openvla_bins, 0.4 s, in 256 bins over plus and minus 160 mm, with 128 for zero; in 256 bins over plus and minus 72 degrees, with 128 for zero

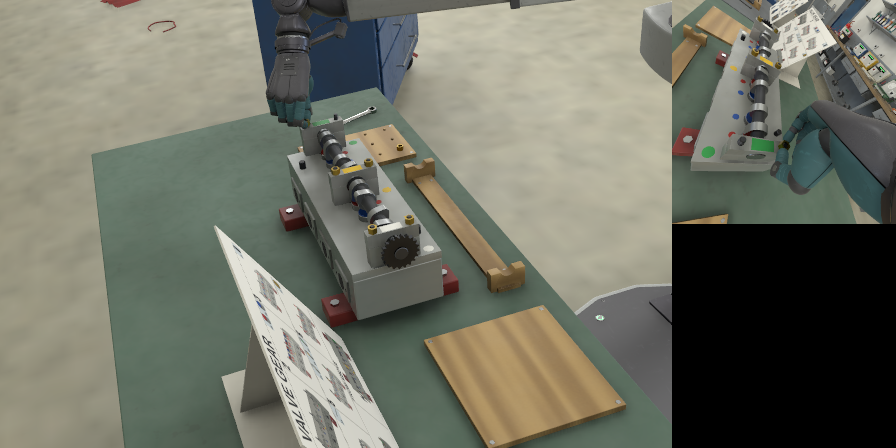R -58 -177 1570, 13 82 55, -17 57 -81, 0, tips 17 34 104, 19 59 104, 7 35 85, -9 31 77, -18 32 69. Base. Camera 850, -12 -83 -55

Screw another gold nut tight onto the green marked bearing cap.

130 127 130 138 195 173 0 128 130 127 128 126 127 128 127 126 128 127 126 129 127 124 128 128 128
